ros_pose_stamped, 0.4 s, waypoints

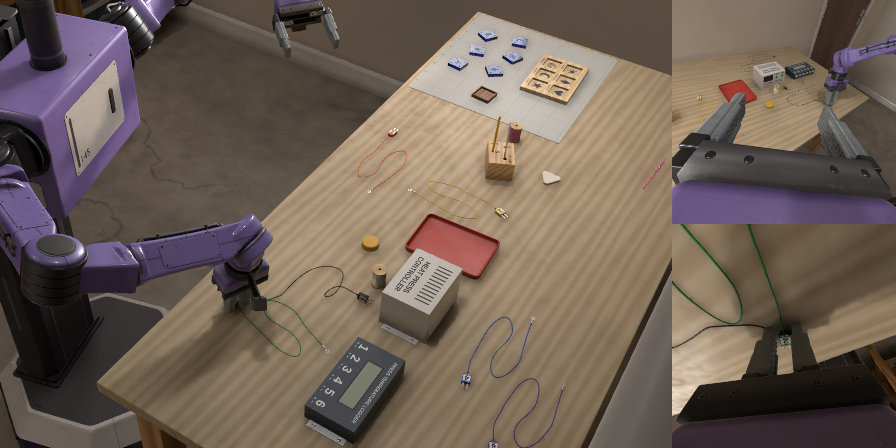R 473 -157 16, -18 14 -97, -62 -79 0, 22. L 466 315 311, 56 -78 -29, -82 -57 -3, 94. Base. Camera 928 -1169 1275, -18 70 -69, 96 29 4
right_pose: {position: {x: 0.4729, y: -0.1575, z: 0.0158}, orientation: {x: -0.939, y: 0.324, z: 0.109, w: 0.035}}
right_gripper: {position: 0.0218}
left_pose: {position: {x: 0.4662, y: 0.3153, z: 0.3106}, orientation: {x: 0.709, y: -0.380, z: 0.533, w: 0.262}}
left_gripper: {position: 0.0940}
base: {forward: 0.0000, left: 0.0000, turn_left: 0.000}

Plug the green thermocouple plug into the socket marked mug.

right_pose: {position: {x: 0.4728, y: -0.1578, z: 0.0164}, orientation: {x: -0.938, y: 0.328, z: 0.110, w: 0.035}}
right_gripper: {position: 0.0007}
left_pose: {position: {x: 0.4670, y: 0.3159, z: 0.3113}, orientation: {x: 0.709, y: -0.380, z: 0.534, w: 0.262}}
base: {forward: 0.0000, left: 0.0000, turn_left: 0.001}
